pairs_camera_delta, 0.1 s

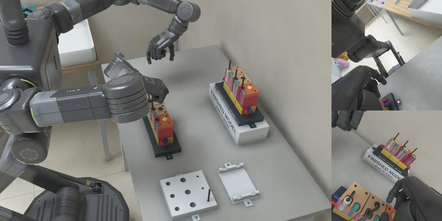R -38 -30 1316, 7 69 72, 95 -26 15, 10, tips 17 28 107, 18 63 108, 7 44 66, -10 40 58, -22 41 53. L -21 -200 1445, 1 74 67, 97 -18 19, 49, tips 15 -3 124, 15 -90 125, 6 -44 74, -10 -41 66, -21 -39 59. Base. Camera 1037, -1 -73 -68

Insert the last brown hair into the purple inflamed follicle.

R: position x=+27 y=+35 z=-32 rotation rx=-0.6 ry=-0.4 rz=+0.4 grip=+1 thumb thumb_x=+0 thumb_y=+1 thumb_z=-1 index index_x=+0 index_y=+2 index_z=+0 middle middle_x=-1 middle_y=-1 middle_z=+7 ring ring_x=+0 ring_y=+0 ring_z=+4 little little_x=+0 little_y=-1 little_z=+4 | L: position x=+0 y=+0 z=+0 rotation rx=+0.1 ry=+0.0 rz=+0.0 grip=+1 thumb thumb_x=+0 thumb_y=+0 thumb_z=+0 index index_x=+0 index_y=+0 index_z=+0 middle middle_x=+0 middle_y=+0 middle_z=+0 ring ring_x=+0 ring_y=+0 ring_z=-1 little little_x=+0 little_y=+0 little_z=+0 | base forward=+0 left=+0 turn_left=+0.0
